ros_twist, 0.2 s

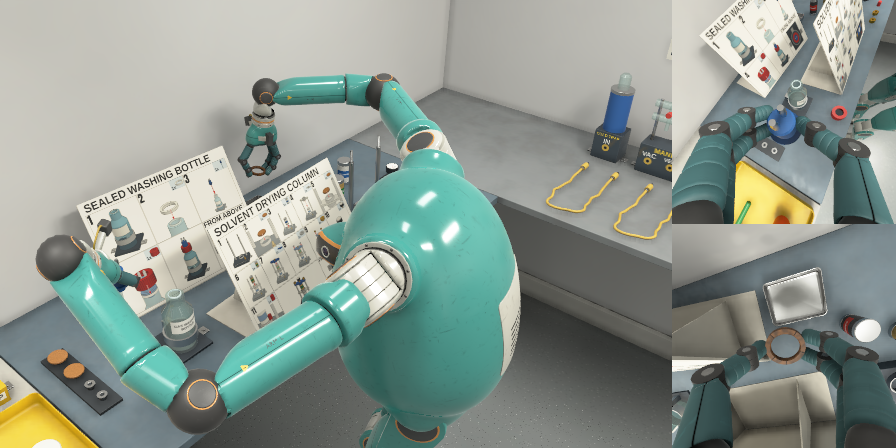R 533 -393 179, 16 3 -99, -52 -85 -11, 35, tips 0 -26 145, 12 27 146, -12 25 146. L 472 304 339, 20 -69 -69, -98 -10 -19, 22, tips 0 20 145, 12 -19 146, -12 -19 146. Base. Camera -268 1132 1145, 29 -78 -56, -94 -35 0

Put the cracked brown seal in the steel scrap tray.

right_twist: {linear: {x: 0.106, y: -0.114, z: -0.135}, angular: {x: -0.04, y: 0.45, z: -0.32}}
right_gripper: {position: 0.020}
right_thumb: {thumb_x: 0.000, thumb_y: 0.000, thumb_z: 0.000}
right_index: {index_x: 0.000, index_y: 0.000, index_z: 0.000}
right_middle: {middle_x: 0.000, middle_y: 0.000, middle_z: 0.000}
left_twist: {linear: {x: 0.000, y: 0.000, z: 0.000}, angular: {x: 0.00, y: 0.00, z: 0.00}}
left_gripper: {position: 0.008}
left_thumb: {thumb_x: 0.000, thumb_y: 0.000, thumb_z: 0.000}
left_index: {index_x: 0.000, index_y: 0.000, index_z: 0.000}
left_middle: {middle_x: 0.000, middle_y: 0.000, middle_z: 0.000}
cmd_vel: {linear: {x: 0.000, y: 0.000}, angular: {z: 0.00}}
